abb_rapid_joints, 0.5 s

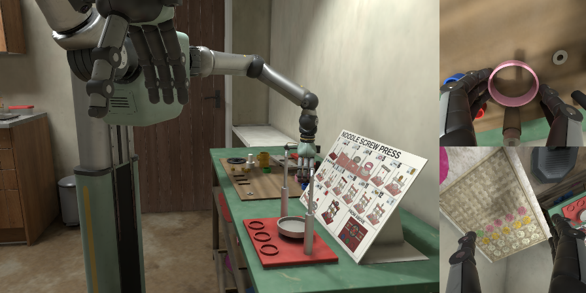R joints 4 139 -11 102 -73 46 13, 376 -545 441, 0 0 -100, 0 100 0, 126, tips 0 -75 145, 23 74 147, 0 74 147, -23 74 147. L joints 90 62 -122 81 -59 5 24, 503 492 37, 0 0 -100, -5 100 0, 90, tips 0 57 145, 23 -47 147, 0 -51 146, -23 -47 147. Torso joints 751. Base. Camera 599 -892 469, -32 92 -22, 94 33 -1
T_ROB_R: MoveAbsJ [4.4,138.5,-10.7,102.3,-72.8,46.1,12.8], vmax, fine, tool0;
T_ROB_R: g_MoveTo 126.1;
T_ROB_R: Set_thumb [0.0,-75.3,145.1];
T_ROB_R: Set_index [23.0,73.6,146.7];
T_ROB_R: Set_middle [0.0,73.6,146.7];
T_ROB_R: Set_ring [-23.0,73.6,146.7];
T_ROB_L: MoveAbsJ [90.4,61.5,-121.9,80.7,-59.0,5.0,23.6], vmax, fine, tool0;
T_ROB_L: g_MoveTo 90.0;
T_ROB_L: Set_thumb [0.0,56.6,145.4];
T_ROB_L: Set_index [23.0,-47.2,146.6];
T_ROB_L: Set_middle [0.0,-51.1,146.2];
T_ROB_L: Set_ring [-23.0,-46.8,146.5];
Set_torso [750.5];
Set_base [0.0,0.0,0.0];

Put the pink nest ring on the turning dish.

T_ROB_L: g_MoveTo 69.2;
T_ROB_L: Set_thumb [0.0,42.2,145.0];
T_ROB_L: Set_index [23.0,-43.3,146.6];
T_ROB_L: Set_middle [0.0,-44.0,146.5];
T_ROB_L: Set_ring [-23.0,-40.7,146.5];
Set_base [-0.1,0.1,0.0];
